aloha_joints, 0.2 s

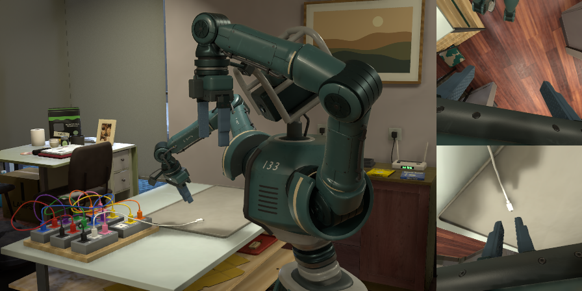R joints 30 119 -67 95 -80 80 -33, 121 -657 106, -45 -9 -89, 22 -98 -1, 20. L joints 162 37 -115 95 -33 109 -125, 305 178 471, 0 0 -100, 0 100 0, 110. Torso joints 428. Base. Camera 645 1169 633, -33 -93 -17, -94 34 -1
[2.833, 0.645, -2.004, 1.664, -0.576, 1.896, -2.177, 1.00, 0.519, 2.080, -1.164, 1.660, -1.394, 1.398, -0.568, 0.18, 0.428, 0.000, 0.000, 0.000]

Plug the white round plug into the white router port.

[2.833, 0.646, -2.004, 1.664, -0.576, 1.896, -2.177, 1.00, 0.482, 2.042, -1.184, 1.668, -1.457, 1.368, -0.559, 0.18, 0.428, 0.000, 0.000, 0.000]
